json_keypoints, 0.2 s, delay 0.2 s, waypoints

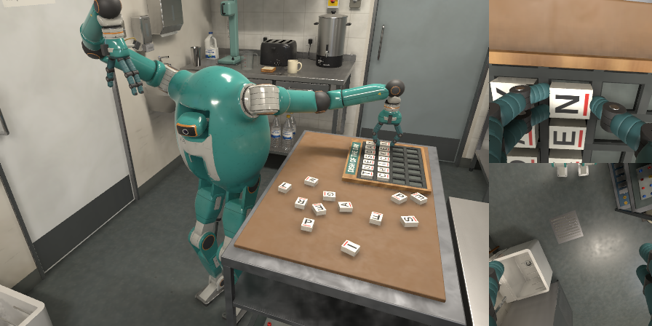R 370 -40 387, 0 0 -100, 0 100 0, 126, tips 0 -75 146, 12 74 147, -12 74 147. L -445 565 49, 1 1 -100, -31 95 0, 36, tips 0 27 145, 12 -26 147, -12 -27 146. Base. Camera 979 947 679, -68 -56 -47, -62 78 -2
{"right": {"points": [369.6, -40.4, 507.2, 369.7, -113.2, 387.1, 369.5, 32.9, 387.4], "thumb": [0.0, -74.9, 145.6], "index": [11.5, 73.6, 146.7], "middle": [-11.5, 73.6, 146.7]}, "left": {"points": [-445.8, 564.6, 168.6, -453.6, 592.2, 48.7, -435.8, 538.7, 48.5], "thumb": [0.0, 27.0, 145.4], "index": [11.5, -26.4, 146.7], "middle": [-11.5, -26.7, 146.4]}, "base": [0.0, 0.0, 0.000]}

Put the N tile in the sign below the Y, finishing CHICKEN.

{"right": {"points": [369.4, -39.7, 506.8, 369.5, -112.8, 386.8, 369.4, 33.3, 386.7]}, "left": {"points": [-446.0, 564.5, 168.9, -454.3, 595.0, 49.0, -435.2, 535.7, 48.8], "thumb": [0.0, 30.7, 145.4], "index": [11.5, -29.7, 146.6], "middle": [-11.5, -29.9, 146.3]}, "base": [0.0, -1.0, 0.000]}
